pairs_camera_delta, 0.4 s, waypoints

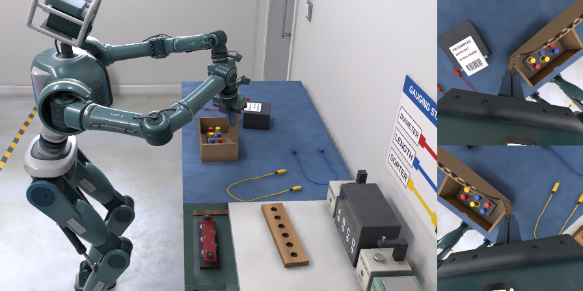R 50 -82 1747, 13 71 69, 83 30 -47, 2. L 29 -215 1967, 17 93 32, -74 34 -58, 2. Base. Camera 1003, 2 -86 -51

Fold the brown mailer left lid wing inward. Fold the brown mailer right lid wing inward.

R: position x=-10 y=-5 z=+8 rotation rx=-0.6 ry=+14.7 rz=+9.4 grip=-1 | L: position x=-7 y=+5 z=-10 rotation rx=-0.4 ry=-15.0 rz=-9.2 grip=-1 | base forward=+0 left=+0 turn_left=+0.0
